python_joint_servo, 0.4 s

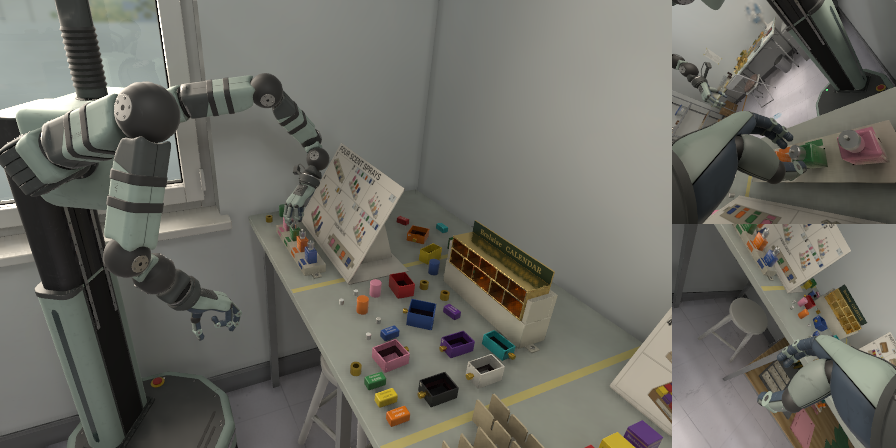R joints 119 10 -30 128 -58 18 -76, 384 -239 100, 0 -1 -100, 74 68 -1, 48, tips 13 9 105, 20 69 105, 6 70 105, -8 33 55. L joints 105 14 -29 76 -70 -42 -100, 430 289 86, 0 -1 -100, 45 89 -1, 29, tips 13 -18 105, 20 -60 106, 5 -60 105, -8 -34 55. Torso joints 812. Base. Camera 710 -904 708, -11 88 -46, 99 14 2
right.servo_j([2.082, 0.166, -0.529, 2.229, -1.004, 0.310, -1.329])
right.gripper.move(0.048)
right.move_thumb(0.013, 0.009, 0.105)
right.move_index(0.020, 0.069, 0.105)
right.move_middle(0.006, 0.070, 0.105)
right.move_ring(-0.008, 0.033, 0.055)
left.servo_j([1.830, 0.248, -0.504, 1.321, -1.221, -0.730, -1.738])
left.gripper.move(0.029)
left.move_thumb(0.013, -0.018, 0.105)
left.move_index(0.020, -0.060, 0.106)
left.move_middle(0.005, -0.060, 0.105)
left.move_ring(-0.008, -0.034, 0.055)
torso.move(0.812)
base.move(0.000, 0.000, 0.000)

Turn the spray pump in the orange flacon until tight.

right.servo_j([2.087, 0.164, -0.531, 2.231, -1.003, 0.307, -1.326])
right.move_index(0.020, 0.068, 0.105)
right.move_ring(-0.008, 0.034, 0.055)
left.servo_j([1.941, 0.245, -0.463, 1.387, -1.109, -0.805, -1.596])
left.move_thumb(0.013, -0.018, 0.104)
left.move_index(0.020, -0.061, 0.105)
torso.move(0.811)
